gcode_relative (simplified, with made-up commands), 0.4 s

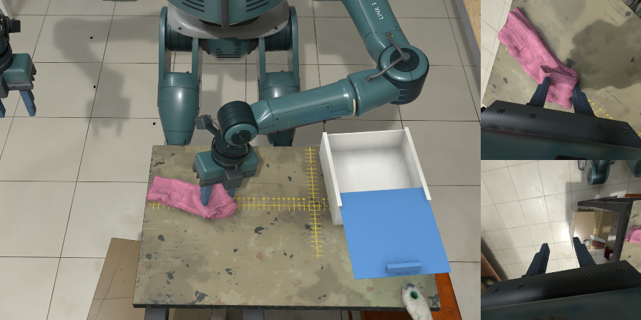R 343 -394 160, 1 -1 -100, -7 100 -1, 46. L 448 -18 19, 8 -20 -98, -38 90 -21, 42. Base. Camera 1075 28 994, -59 0 -81, 0 100 0

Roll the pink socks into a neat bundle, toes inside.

T2 G91 G1 X4.3 Y-9.7 Z-0.2 A0.0 B0.0 C0.0 S22.0
